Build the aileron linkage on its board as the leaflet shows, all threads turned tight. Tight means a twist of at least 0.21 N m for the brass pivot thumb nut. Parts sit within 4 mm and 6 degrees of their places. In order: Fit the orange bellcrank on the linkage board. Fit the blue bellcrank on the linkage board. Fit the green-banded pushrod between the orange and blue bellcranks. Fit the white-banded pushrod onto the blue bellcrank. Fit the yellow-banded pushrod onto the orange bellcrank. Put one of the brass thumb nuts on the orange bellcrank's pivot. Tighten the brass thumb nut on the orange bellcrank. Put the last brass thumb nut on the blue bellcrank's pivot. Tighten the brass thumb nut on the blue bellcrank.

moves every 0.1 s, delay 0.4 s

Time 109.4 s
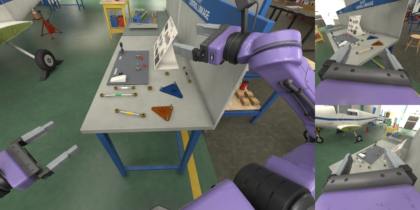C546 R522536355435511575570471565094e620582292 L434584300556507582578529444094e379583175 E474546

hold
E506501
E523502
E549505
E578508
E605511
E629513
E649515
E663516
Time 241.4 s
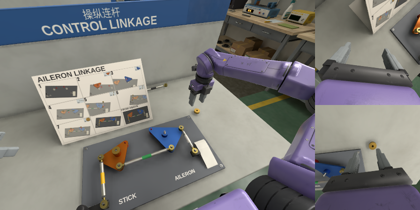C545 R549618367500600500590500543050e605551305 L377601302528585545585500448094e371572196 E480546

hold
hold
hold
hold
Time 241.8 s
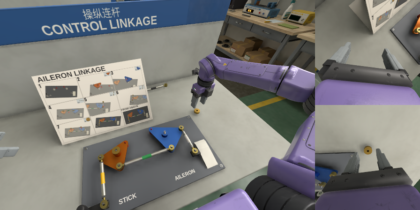C545 R552622369500600500587500549050e605553306 L377601302528585545585500448094e371572196 E480546

R500501500
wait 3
R500507499
R501515498
R502523497501501500500
R502526497
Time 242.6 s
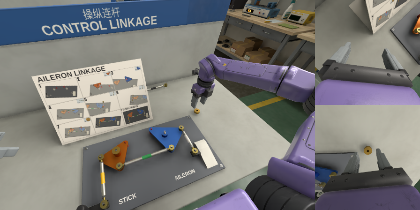C545 R552622369500600500587500549050e605553306 L377601302528585545585500448094e371572196 E480546

R502525497
R501520497500501500500
R501512498
hold
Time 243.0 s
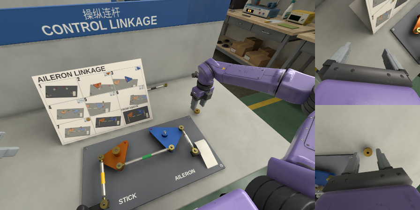C545 R553628369500600500588500548050e606554306 L377601302528585545585500448094e371572196 E480546

R500501500
R500500500500500500460
R500500500500500500460
R500500500500500500460
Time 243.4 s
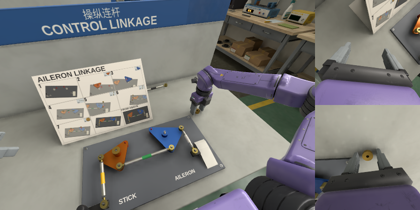C545 R553634368500600500588500547050e606557306 L377601302528585545585500448094e371572196 E480546

R500500500500500500490
R500500500500500500490
R500500500500500500490
hold
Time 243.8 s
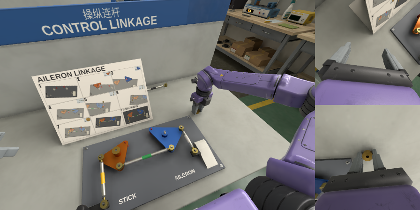C545 R553634368500600500588500547030e606557306 L377601302528585545585500448094e371572196 E480546

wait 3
R500487500
R497474499500499500500
R484465497500495500500
R468465492500489500500
R452473488500484500500
R444481484500481500500
R442487478500480500500
R444488473500479500500
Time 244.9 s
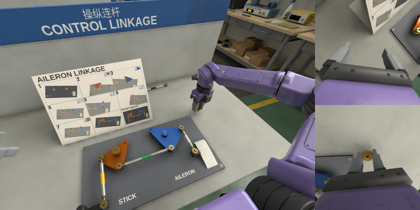C545 R552628367500600500587500549030e606555305 L377601302528585545585500448094e371572196 E480546

R448488464500479500500
R454488457500479501500
R461489451499479501500
R467489447499479501500
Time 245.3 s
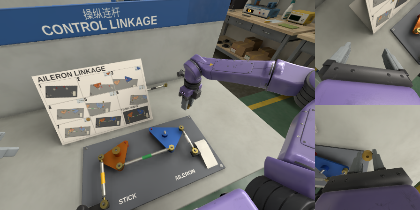C545 R534620362501600501575499566030e598548310 L377601302528585545585500448094e371572196 E480546

R473489443499479500500
R478491443500480500500
R485501455500484500500
R491511472499490500500
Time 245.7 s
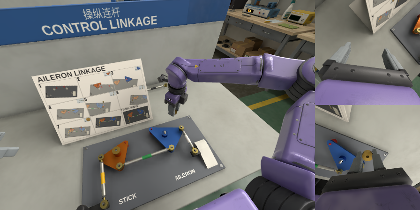C545 R518616349500600501557499582030e591544312 L377601302528585545585500448094e371572196 E480546

R496512487
hold
R500502499500500501500
hold
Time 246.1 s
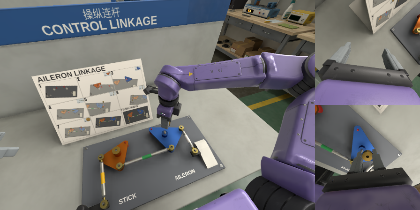C545 R509613330501600501536499593030e589540311 L377601302528585545585500448094e371572196 E480546

hold
R500500500
R500502500
R500504500
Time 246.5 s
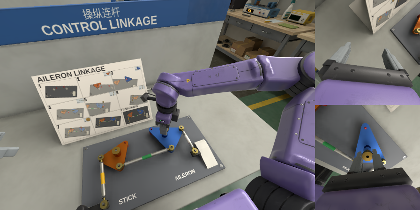C546 R508616326500600500532500595030e588541311 L377601302528585545585500448094e371572196 E480546

R500506500
R500506500
R500506500500499500500
R500506500
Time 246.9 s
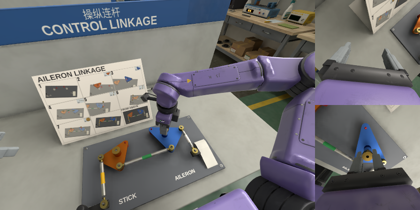C545 R508616327500600500532500595030e588541312 L377601302528585545585500448094e371572196 E480546

R500506500
R500505500
hold
hold
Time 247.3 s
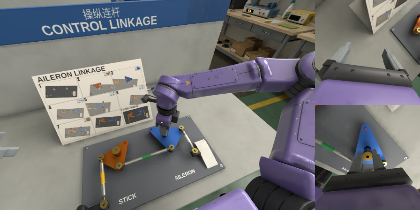C545 R508618327500600500532500595030e588542312 L377601302528585545585500448094e371572196 E480546

R500502500500523500500
R500502500500545500500
R500502500500562500500
R500502500500566500500
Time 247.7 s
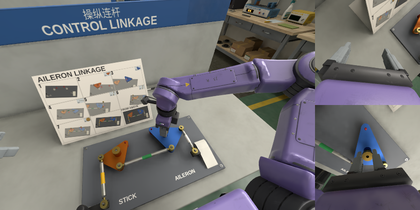C545 R508620327500600500531500595030e588542313 L377601302528585545585500448094e371572196 E480546

R500502500500567500500
R500502500500567500500
R500502499500568501500
R500502499500568501500
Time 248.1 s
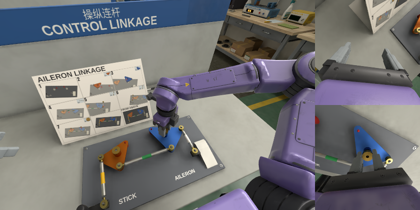C545 R508620327500600500566500575030e588543313 L377601302528585545585500448094e371572196 E480546

R500502499500568501500
R500502499500567501500
R500502499500567501500
R499502500500568501500
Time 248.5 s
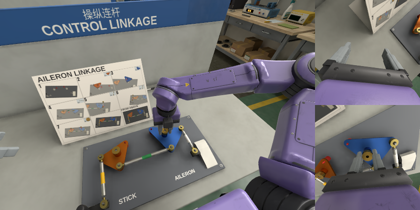C545 R508620327500600500600500505030e588543313 L377601302528585545585500448094e371572196 E480546

R499502500500568501500
R499502500500568501500
R499502500500567501500
R499502500500564501500e503509503
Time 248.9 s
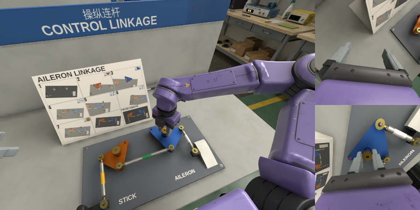C545 R508620327500600501573500432030e588544313 L377601302528585545585500448094e371572196 E480546

R499502500500545501500
R499502500500524501500e503510503
hold
hold
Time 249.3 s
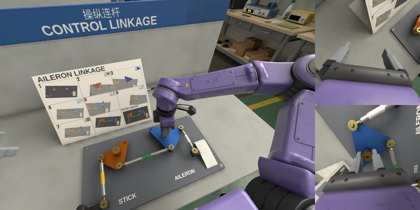C545 R508620327500600500501500400030e588545314 L377601302528585545585500448094e371572196 E480546

R499502501500501500500
hold
hold
R500500500500500500500
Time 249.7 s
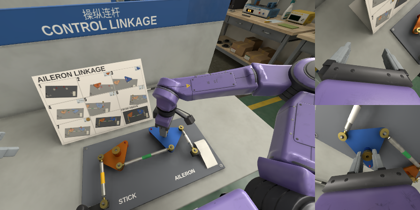C545 R508620327500600500462500407030e589547315 L377601302528585545585500448094e371572196 E480546

hold
hold
hold
R499500500500500500510
R499500500500500500509
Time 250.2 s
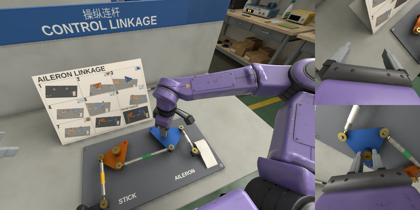C545 R508620327500600500462500408030e589547315 L377601302528585545585500448094e371572196 E480546

R500500501500498500500
R500501500500482500500
R500501500500460500500
R500501500500442500500
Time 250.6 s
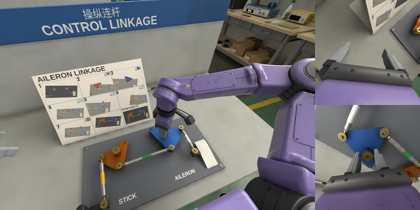C545 R508620327500600500462500408040e589547315 L377601302528585545585500448094e371572196 E480546

R500501500500434500500
R500501500500432500500
R500500500500431500500
R500500500500431500500
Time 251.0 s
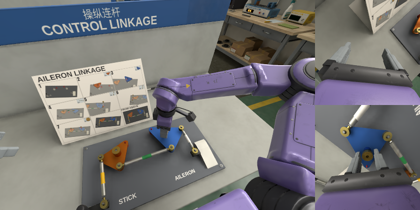C545 R508620327500600500489500401039e589547315 L377601302528585545585500448094e371572196 E480546

R500500500500431500500
R500500500500432500500
R500500500501432500500
R500500500501432500500
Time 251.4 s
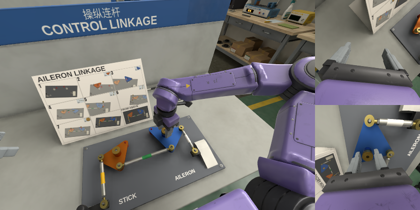C545 R508621327500600500565500424039e589546314 L377601302528585545585500448094e371572196 E480546

R500500499500431500500
R500500500500431499500
R500500500500431499500
R500500500500432500500
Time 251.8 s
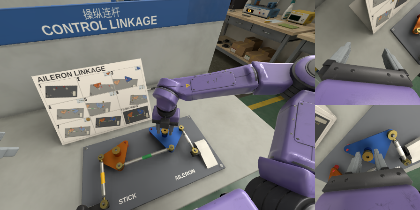C545 R508621327500600500600500495039e589545314 L377601302528585545585500448094e371572196 E480546

R500499500500432500500
R501499500500432500500
R501500500500431500500
R500500500500431500500
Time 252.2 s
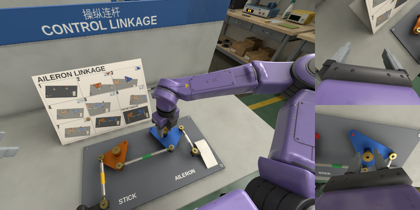C545 R508621327500600500571500570039e588544314 L377601302528585545585500448094e371572196 E480546

R500500500500432500500
R500500500500432500500
R500500500500432500500
R500500500500431500500
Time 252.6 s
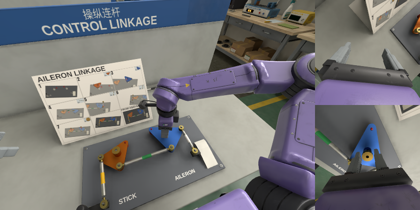C545 R508621327500600500497500600039e588543313 L377601302528585545585500448094e371572196 E480546

R500500500500431499500
R500500500500431499500
R500500500500432500500
R500500500500432500500
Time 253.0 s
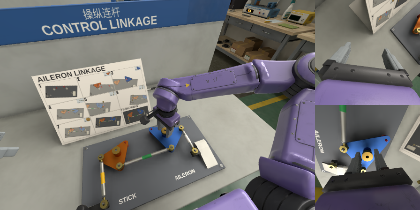C545 R508621327500600500425500566039e588543313 L377601302528585545585500448094e371572196 E480546

R500500500500433500500
R500500500500450500500
R500500500500472500500
hold
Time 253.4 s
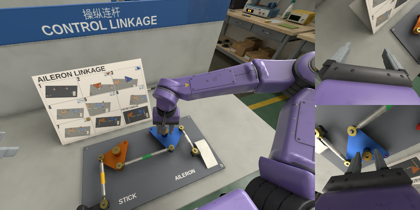C545 R508621327500600500401500489039e588542313 L377601302528585545585500448094e371572196 E480546

R501500500500498500461
hold
hold
hold
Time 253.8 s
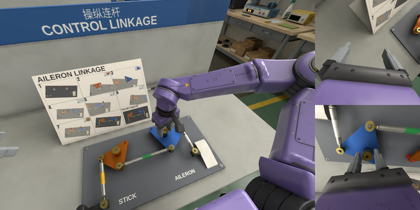C545 R508621327500600500420500440039e588542313 L377601302528585545585500448094e371572196 E480546

R500500500500502500500
R500500500500519500500
R500500500500541500500
R500500500500558500500
R500500499500566500500
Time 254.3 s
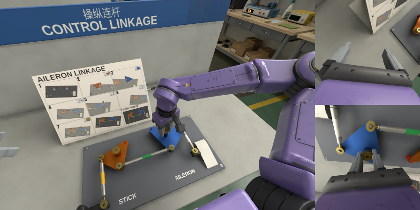C545 R508621327500600500421500439030e588542313 L377601302528585545585500448094e371572196 E480546

R500500499500568500500
R500500499500568500500
R500500499500568500500
R500500499500568500500
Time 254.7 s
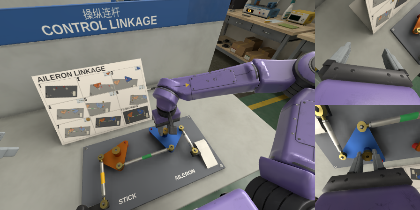C545 R508621327500600500404500473030e588542313 L377601302528585545585500448094e371572196 E480546

R499500499500569500500
R499500500500569501500
R499500500500569501500
R499500500500568501500
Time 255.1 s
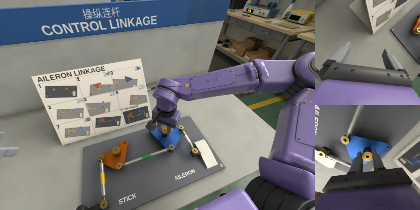C545 R508621327500600500414500552030e588543313 L377601302528585545585500448094e371572196 E480546

R499500500500568501500
R499500500500568501500
R499500500500569501500
R499500500500569500500
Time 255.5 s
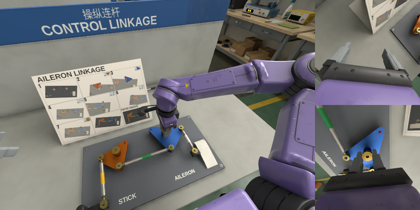C545 R508621327500600500480500598030e588543313 L377601302528585545585500448094e371572196 E480546

R499500501500569500500
R499500501500568500500
R499500501501568501500
R499500501501569501500
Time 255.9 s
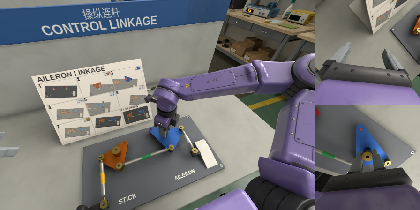C545 R508621327500600500558500582030e588544314 L377601302528585545585500448094e371572196 E480546

R500500501500569501500
R500500501500569501500
R500500501500568501500
R500500501500568500500
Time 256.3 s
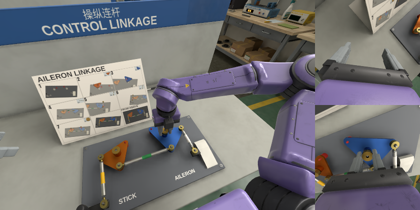C545 R508621327500600500599500513030e588545314 L377601302528585545585500448094e371572196 E480546

R500500501500568500500
R500500501500569500500
R500500500501569500500
R500500500501567500500
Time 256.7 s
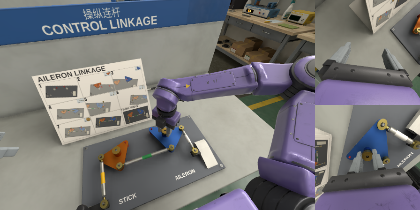C545 R508621327500600500577500436030e589546314 L377601302528585545585500448094e371572196 E480546

R500500500500550500500
R500500500501528500500
hold
hold
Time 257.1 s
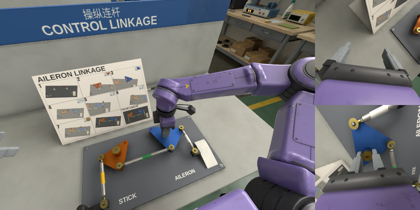C545 R508621327500600500506500400030e589547315 L377601302528585545585500448094e371572196 E480546

hold
R500500500500500500510
R500500500500500500509
R500500500501499500500
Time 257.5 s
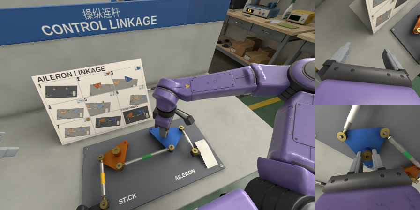C545 R508621327500600500462500407030e589547315 L377601302528585545585500448094e371572196 E480546

R500500500501482500500
R501500500500459500500
R501500500500441500500
R500500500500434500500
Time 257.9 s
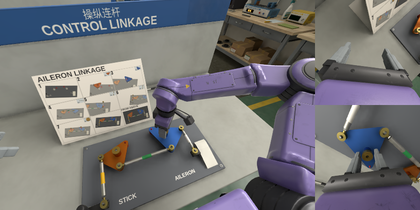C545 R508621327500600500462500408039e589547315 L377601302528585545585500448094e371572196 E480546

R500500500500432500500
R500500500500432500500
R500500500500431500500
R500500500500431500500
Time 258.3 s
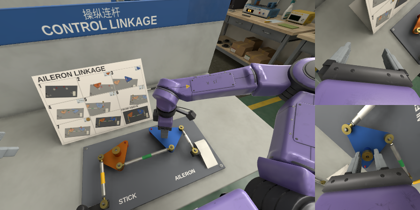C545 R508621327500600500499500400039e589547315 L377601302528585545585500448094e371572196 E480546

R500500500501431500500
R500500500501432500500
R500500500501432499500
R500500500500432499500
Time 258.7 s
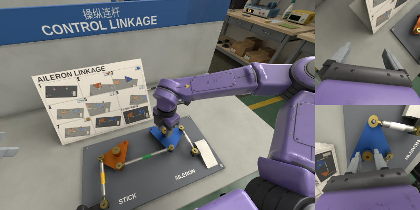C545 R508621327500600500572500431039e589546314 L377601302528585545585500448094e371572196 E480546

R500500500500432499500
R500499500500432500500
R500499500500431500500
R501500500500431500500
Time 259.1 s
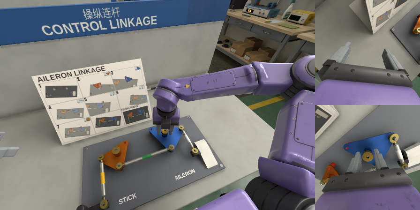C545 R508621327500600501600500506039e588545314 L377601302528585545585500448094e371572196 E480546

R501500500500431500500
R500500500500432500500
R500500500500432500500
R500500500500432499500
